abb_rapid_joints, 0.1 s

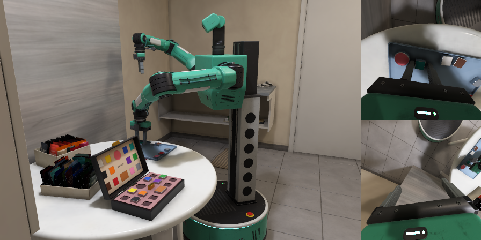R joints 140 63 -117 114 -63 98 -132, 468 -340 1107, 0 0 -100, 0 100 0, 110. L joints 90 21 -114 101 -96 66 -48, 526 43 742, 1 0 -100, -77 64 0, 36. Torso joints 551. Base. Camera 666 1563 1258, -23 -94 -25, -97 24 -1
T_ROB_R: MoveAbsJ [139.7,62.8,-117.1,114.2,-63.4,97.9,-132.1], vmax, fine, tool0;
T_ROB_R: g_MoveTo 110.0;
T_ROB_L: MoveAbsJ [89.9,20.8,-114.2,101.0,-95.5,66.1,-48.0], vmax, fine, tool0;
T_ROB_L: g_MoveTo 36.2;
Set_torso [551.1];
Set_base [0.0,0.0,0.0];

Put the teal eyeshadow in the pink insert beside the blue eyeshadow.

T_ROB_L: MoveAbsJ [89.9,20.8,-114.2,100.9,-95.4,66.2,-48.1], vmax, fine, tool0;
T_ROB_L: g_MoveTo 32.2;
